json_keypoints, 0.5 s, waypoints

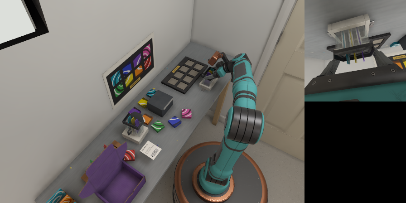R -122 -489 97, 41 -59 -70, 83 56 0, 96. Base. Camera 519 373 1073, -18 -62 -77, -94 34 -5
{"arm": {"points": [-170.2, -417.8, 181.2, -169.5, -521.5, 97.3, -73.6, -455.9, 97.6]}, "base": [0.0, 0.0, 0.000]}

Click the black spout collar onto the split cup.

{"arm": {"points": [-170.0, -418.0, 165.0, -165.0, -519.1, 81.3, -77.2, -458.8, 81.6]}, "base": [-0.1, -0.1, 0.000]}
